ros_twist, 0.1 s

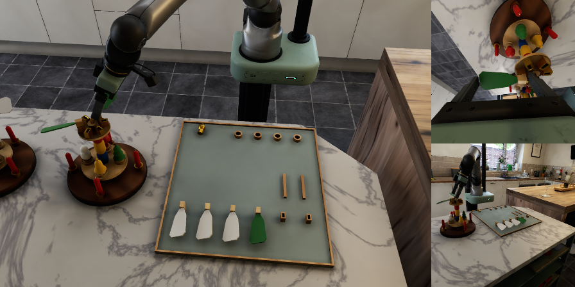R 581 -406 1077, -5 -44 -90, 99 -10 0, 102. Base. Camera 1304 -61 1699, -69 -6 -72, -9 100 0

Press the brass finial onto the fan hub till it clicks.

twist: {linear: {x: 0.000, y: 0.000, z: 0.040}, angular: {x: 0.00, y: 0.00, z: 0.00}}
gripper: {position: 0.110}
cmd_vel: {linear: {x: 0.000, y: 0.000}, angular: {z: 0.00}}
